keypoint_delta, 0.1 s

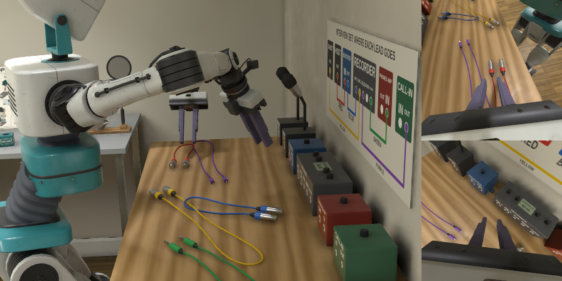R 124 445 1553, 39 88 27, 57 0 -82, 30. L -100 529 1885, -5 81 -59, -100 0 8, 30. Base. Camera 598, -1 27 96, 100 4 0

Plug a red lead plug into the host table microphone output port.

R500500500 L499516476
